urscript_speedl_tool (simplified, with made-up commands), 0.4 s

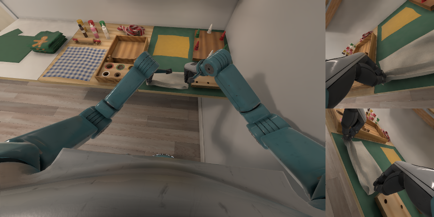R 133 455 400, 0 100 1, -35 -1 94, 0, tips 13 40 124, 22 48 125, 4 50 125. L -73 464 411, 0 100 1, 30 1 -95, 0, tips 13 -40 125, 22 -46 124, 4 -48 126. Base. Camera 514, 0 89 45, 100 0 0

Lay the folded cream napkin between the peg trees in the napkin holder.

right: speedl(in_tool([0.000, 0.000, 0.000, 0.00, 0.00, 0.00]), a=5)
right: rq_move(255)
right: set_thumb([0.000, 0.000, 0.000])
right: set_index([0.000, 0.000, 0.000])
right: set_middle([0.000, 0.000, 0.000])
left: speedl(in_tool([0.001, -0.003, 0.066, 0.00, 0.00, 0.00]), a=5)
left: rq_move(255)
left: set_thumb([0.000, 0.000, 0.000])
left: set_index([0.000, 0.000, 0.000])
left: set_middle([0.000, 0.000, 0.000])
set_base([0.000, 0.000, 0.000])
